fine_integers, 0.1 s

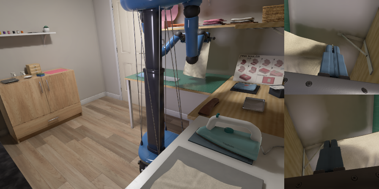R 621 -169 1243, 95 0 -31, -31 0 -95, 2. L 621 68 1245, 95 0 -30, 30 0 95, 2. Base. Camera -1204 -821 1380, 70 62 -36, 65 -76 -6
62077,-16940,124348,-14356,14348,-10486,183,62140,6821,124489,14321,14308,10488,216,0,0,0

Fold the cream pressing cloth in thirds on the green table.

65072,-16509,123532,-13761,13755,-10949,29,65133,7362,123618,13760,13743,10931,0,15,-1,0
